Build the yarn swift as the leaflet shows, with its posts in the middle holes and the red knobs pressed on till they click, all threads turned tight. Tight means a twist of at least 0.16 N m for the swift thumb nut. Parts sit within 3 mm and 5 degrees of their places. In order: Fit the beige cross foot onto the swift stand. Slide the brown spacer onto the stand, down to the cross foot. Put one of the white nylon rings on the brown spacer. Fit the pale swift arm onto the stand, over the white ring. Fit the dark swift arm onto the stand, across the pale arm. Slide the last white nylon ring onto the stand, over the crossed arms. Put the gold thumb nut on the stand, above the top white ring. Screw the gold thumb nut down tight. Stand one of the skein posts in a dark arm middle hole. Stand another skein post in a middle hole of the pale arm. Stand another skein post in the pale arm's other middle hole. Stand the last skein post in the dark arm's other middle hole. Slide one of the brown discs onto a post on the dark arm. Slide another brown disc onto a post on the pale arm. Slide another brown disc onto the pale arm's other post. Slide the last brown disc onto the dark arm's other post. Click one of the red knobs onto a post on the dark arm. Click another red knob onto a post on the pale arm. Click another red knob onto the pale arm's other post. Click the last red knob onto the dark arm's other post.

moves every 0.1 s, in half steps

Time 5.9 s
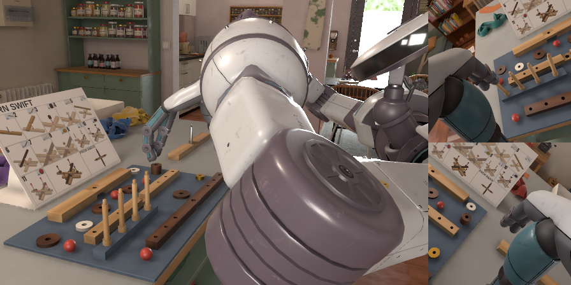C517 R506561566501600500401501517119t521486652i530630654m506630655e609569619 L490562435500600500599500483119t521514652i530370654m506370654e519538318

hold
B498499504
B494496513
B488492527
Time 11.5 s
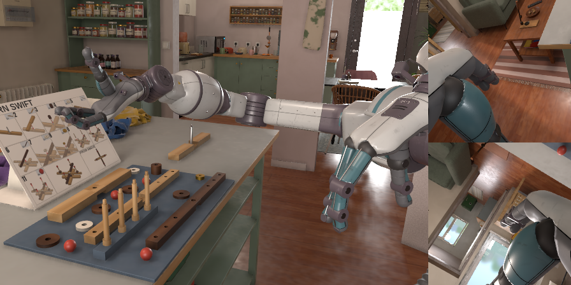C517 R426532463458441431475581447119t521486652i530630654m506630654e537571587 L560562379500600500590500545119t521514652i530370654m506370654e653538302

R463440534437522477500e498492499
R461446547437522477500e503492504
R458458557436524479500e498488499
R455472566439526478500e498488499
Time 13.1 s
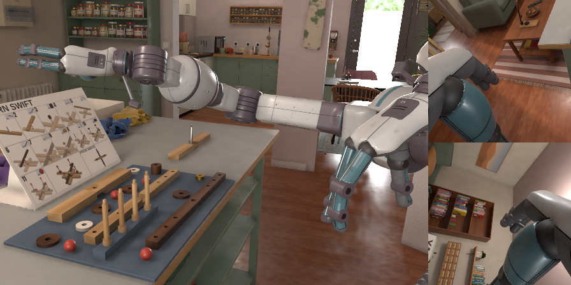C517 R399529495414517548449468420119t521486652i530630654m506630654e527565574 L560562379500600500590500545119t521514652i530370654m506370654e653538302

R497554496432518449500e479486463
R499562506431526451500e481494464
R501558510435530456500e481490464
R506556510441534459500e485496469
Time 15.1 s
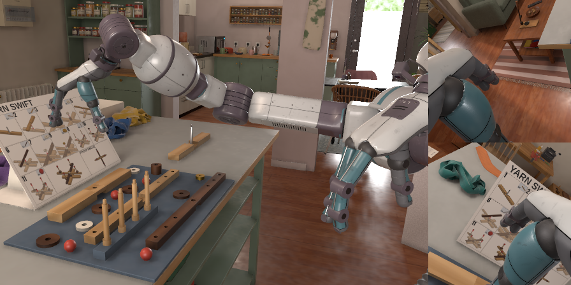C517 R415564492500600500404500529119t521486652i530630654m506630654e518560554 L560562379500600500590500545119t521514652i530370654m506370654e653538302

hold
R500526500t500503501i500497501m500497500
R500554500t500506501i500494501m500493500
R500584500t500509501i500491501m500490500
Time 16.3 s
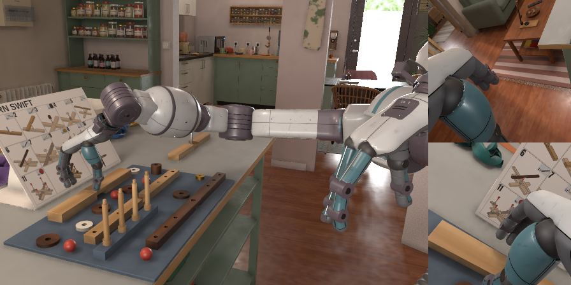C517 R415606492500600500405500530060t522517653i530598655m506598655e522577562 L560562379500600500590500545119t521514652i530370654m506370654e653538302

Rt500509499i500495499m500497499
Rt500499500i500498500m500498500
Rt500503500i500495500m500495500
Rt500503500i500498500m500499500
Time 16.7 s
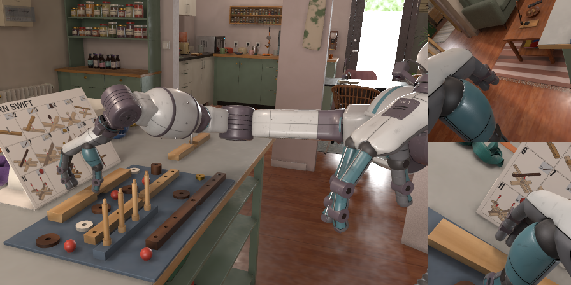C517 R415606492500600500405500530056t522519653i530595654m506596654e522578562 L560562379500600500590500545119t521514652i530370654m506370654e653538302

Rt501518498i500490499m500496499
Rt500499500i500501500m500500501
Rt499497501i500502501m500499501
Rt499493501i500504501
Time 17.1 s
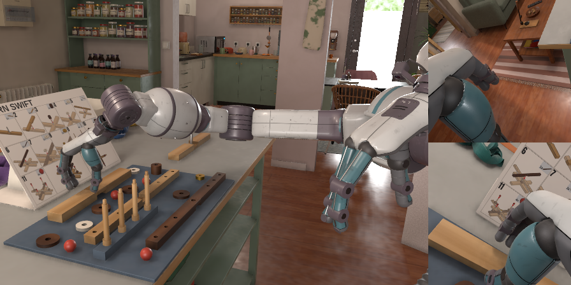C517 R415606492500600500405500530052t521522653i530594655m506595655e522578562 L560562379500600500590500545119t521514652i530370654m506370654e653538302

R500514509
R499532518t500501500i500499500m500499500
R500544521498500499500t500505500i500495500m500495500
R500540509t500506500i500494500m500494500
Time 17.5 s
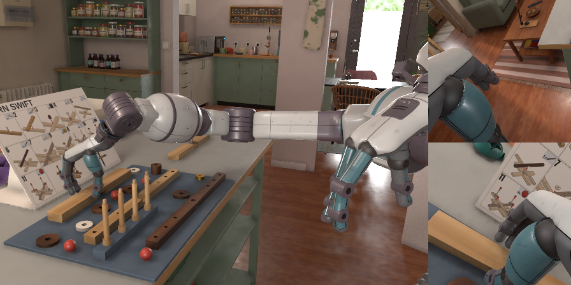C517 R415612495500600499405501530046t521525653i530591655m506591655e523580564 L560562379500600500590500545119t521514652i530370654m506370654e653538302

R501526503t500505500i500494500m500494500
Rt500505500i500499500m500499500
Rt500502499i500497499m500498499
Rt501516496i500488497m500494498
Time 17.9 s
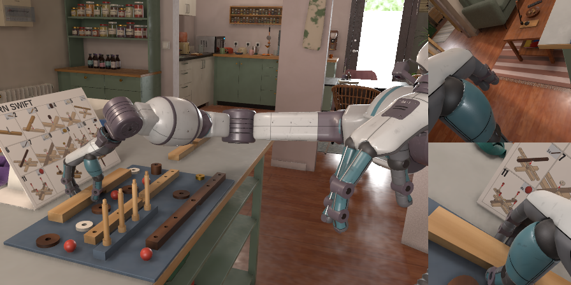C517 R415615495500600499405500530041t521527653i530589655m506589655e524581565 L560562379500600500590500545119t521514652i530370654m506370654e653538302

R500502500t503530491i500479494m500488496
Rt504537488i500475493m500486496
hold
Rt504537488i499475493
R500498500
R501484503
R503460506
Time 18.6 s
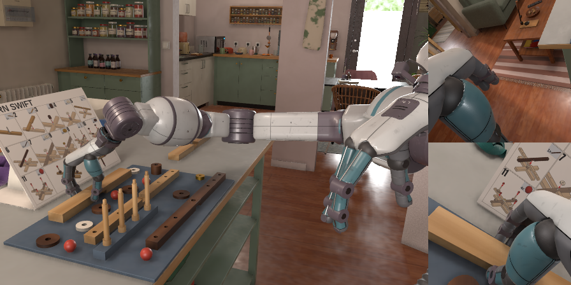C517 R415614495500600499405501530038t521529653i529587654m506587655e524581565 L560562379500600500590500545119t521514652i530370654m506370654e653538302

R515438526
R530428553e523470549
R543440580501496498500e539470574
R551456594501492498500e552476588
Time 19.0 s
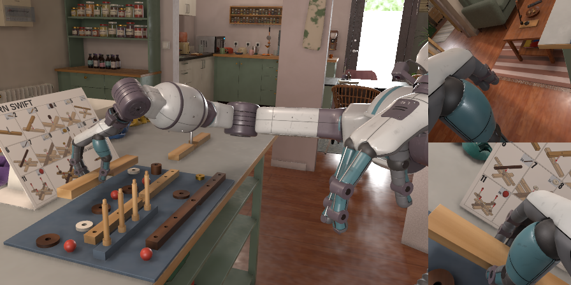C517 R420602504500600499404500529037t521529653i529587654m506587655e528576573 L560562379500600500590500545119t521514652i530370654m506370654e653538302

R553474599501484498500e565480597
R553482599501474498500
R554488598501466498500
R555490596501462498500
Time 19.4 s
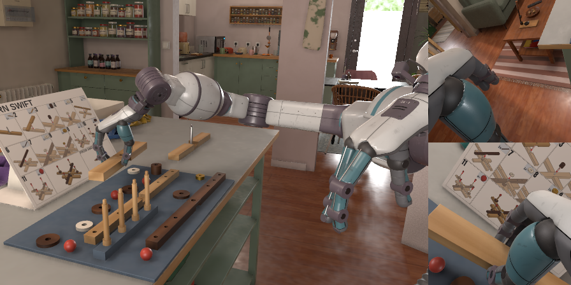C517 R431598524500600500401500514037t521529653i529587654m505587655e542572593 L560562379500600500590500545119t521514652i530370654m506370654e653538302

R553490595501462498500
R553492595501462498500
R551492594501460498500
R551490594501460498500
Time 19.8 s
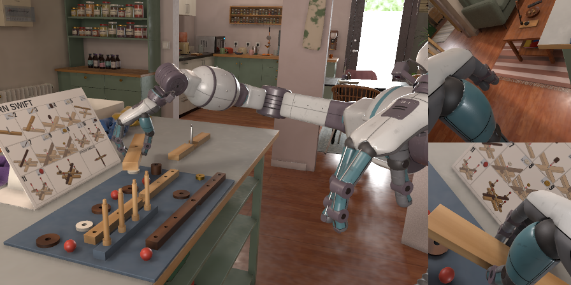C517 R442596543500600502401500486037t521529653i529587654m505587655e561566609 L560562379500600500590500545119t521514652i530370654m506370654e653538302

R551490594501460498500
R552490597501460498500
R552492597500460500500
R552492597500462500500e570476534
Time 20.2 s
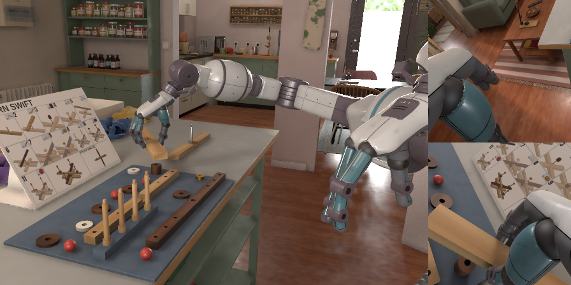C517 R452594562499600503409500459037t521529653i529587654m505587655e578559619 L560562379500600500590500545119t521514652i530370654m506370654e653538302

R553492595500462500500
R551490594500460500500
R551492594501460498500
R551490594501460498500
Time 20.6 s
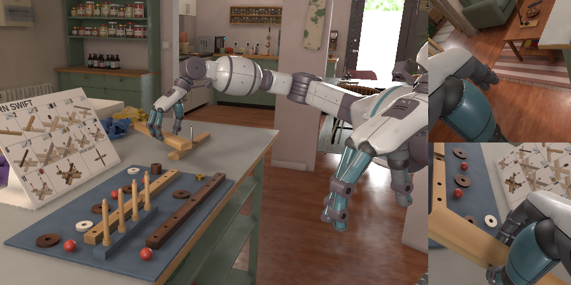C517 R463592581497600503423499436037t521529653i529587654m505587655e590555624 L560562379500600500590500545119t521514652i530370654m506370654e653538302

R551490594502462501500
R550492596502462501500
R550492596500460500500e519506506
R551490594501460498500e510508503
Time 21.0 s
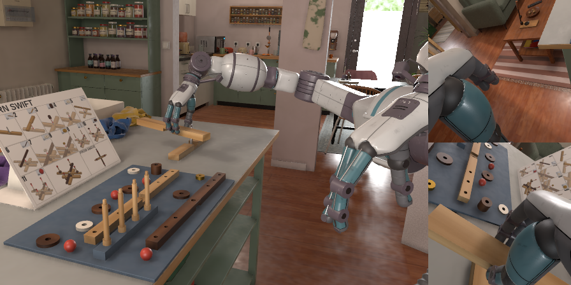C517 R474591600495600502443499418037t522529653i529587654m505587655e597555626 L560562379499600500590500545119t521514652i530370654m506370654e653538302

R552492597501462498500t503537488m501487495e508508502
R554490598503466499500
R552492597502474501500
R550496591501484498500
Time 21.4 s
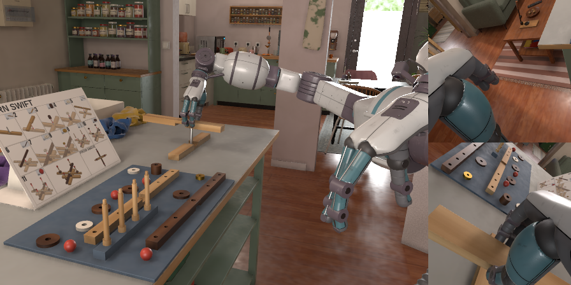C517 R484589619494600501464499407037t521529653i529586654m506587655e600555627 L560562379500600500590500545119t521514652i530370654m506370654e653538302

R539506571501492498500
R525516546
R511516522
hold
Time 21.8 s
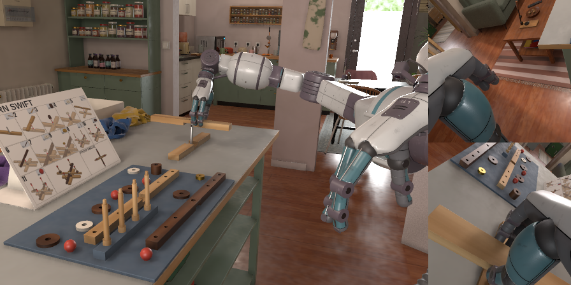C517 R490591630494600501467499406037t521529653i529586654m506587655e603555627 L560562379500600500590500545119t521514652i530370654m506370654e653538302

R500500500
hold
hold
R503500499
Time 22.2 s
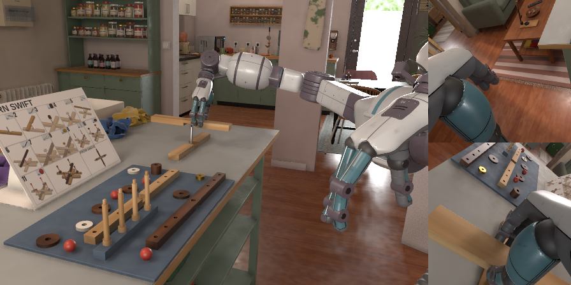C517 R490592630494600502467500406037t521529653i529586654m506587655e603555627 L560562379500600500590500545119t521514652i530370654m506370654e653538302

R506500497501502498500
R506504497
R504506497501502498500
R500510500
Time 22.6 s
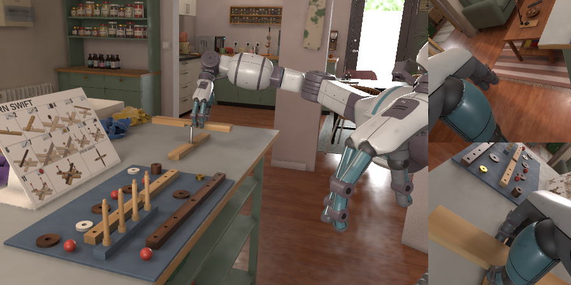C517 R491593629496600502466501406037t521529653i529586654m506587655e603555628 L560562379500600500590500545119t521514652i530370654m506370654e653538302

R500510500
R500510500
R500510500
R500510500
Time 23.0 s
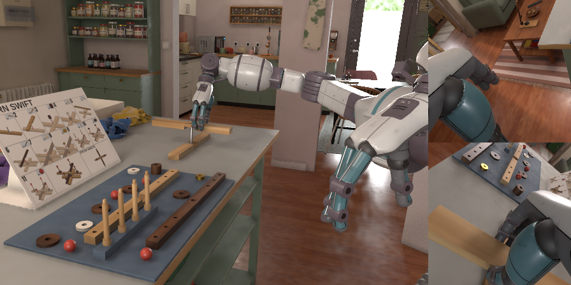C517 R491595629496600502466501406037t521529653i529586654m506587655e604555628 L560562379500600500590500545119t521514652i530370654m506370654e653538302

R501510498
R503510499
R502506501
hold
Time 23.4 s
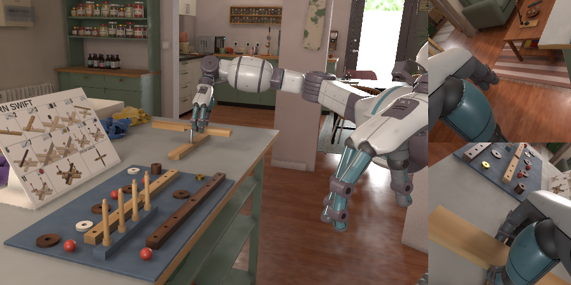C517 R491597629496600502466501406037t521529653i529586654m506587655e604555628 L560562379500600500590500545119t521514652i530370654m506370654e653538302

hold
R499528497
R499556497
R500570500
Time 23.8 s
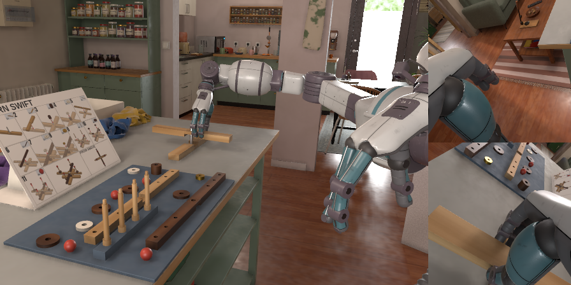C517 R491605629496600502466501406037t521529653i529586654m506587655e605555628 L560562379500600500590500545119t521514652i530370654m506370654e653538302

R500562500
R500538500501500503500
hold
hold
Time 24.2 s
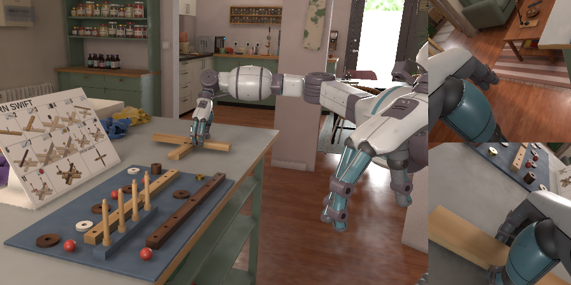C517 R491612629496600502466501406037t521529653i529586654m506587655e605556628 L560562379500600500590500545119t521514652i530370654m506370654e653538302

hold
R498500499
R498504499e497506501
R501508498e499508502
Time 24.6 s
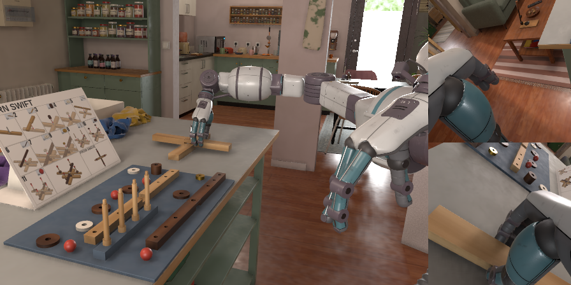C517 R491612629496600502466501406037t521529653i529586654m506587655e605556628 L560562379500600500590500545119t521514652i530370654m506370654e653538302

R501510498500500500500
R500510500
R500510500
R500510500
